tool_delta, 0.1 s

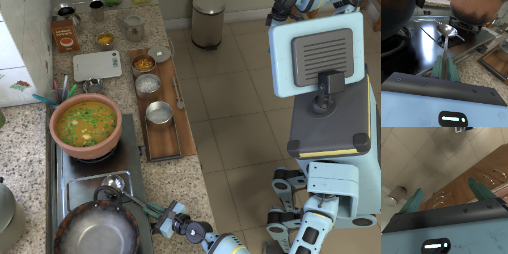R 369 1074 1184, 0 100 0, -25 0 -97, 110. L -108 1239 514, -81 29 50, 53 1 85, 13. Base. Camera 2157, 2 82 57, 100 -3 0

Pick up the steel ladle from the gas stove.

R499501500500500500500 L489500503500497499487 B500500500
